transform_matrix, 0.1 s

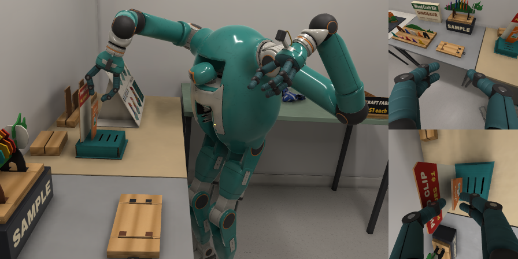R 584 -22 200, 28 -22 -93, -77 53 -36, 25, tips 0 -23 146, 12 20 147, -12 19 147. L 357 466 319, 75 -15 -64, -27 -96 -8, 53, tips 0 36 145, 12 -34 147, -12 -34 146. Base. Camera 1036 1022 528, -60 -71 -37, -78 62 7
right matrix: -0.571 -0.771 0.280 0.584 -0.820 0.527 -0.223 -0.022 0.024 -0.357 -0.934 0.200; gripper: 0.025; thumb: 0.000 -0.023 0.146; index: 0.012 0.020 0.147; middle: -0.012 0.019 0.147
left matrix: 0.605 -0.266 0.750 0.357 -0.233 -0.960 -0.153 0.466 0.761 -0.082 -0.644 0.319; gripper: 0.053; thumb: 0.000 0.036 0.145; index: 0.012 -0.034 0.147; middle: -0.012 -0.034 0.146
base: 0.000 0.000 0.000

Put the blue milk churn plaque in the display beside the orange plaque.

right matrix: -0.401 -0.873 0.277 0.579 -0.911 0.348 -0.220 -0.026 0.096 -0.341 -0.935 0.222; middle: -0.012 0.019 0.146
left matrix: 0.606 -0.268 0.749 0.357 -0.234 -0.960 -0.154 0.466 0.760 -0.082 -0.645 0.319
